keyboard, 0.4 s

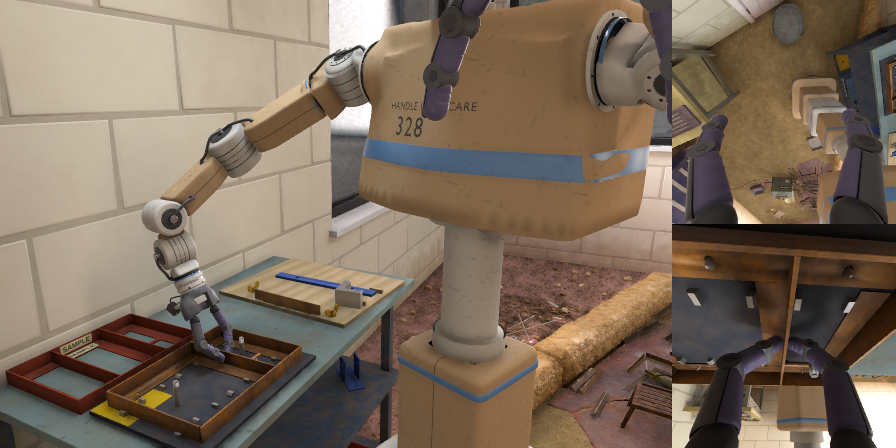R -240 514 939, 39 90 -18, 45 -2 89, 2, tips 0 -8 145, 0 10 146. L 116 4 297, 0 100 0, -64 0 77, 126, tips 0 75 146, 0 -74 147. Base. Camera 1391, 0 25 97, 100 1 0

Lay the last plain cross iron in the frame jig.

R> r19 w1 z12 thumb 0 -5 1 index 0 4 0
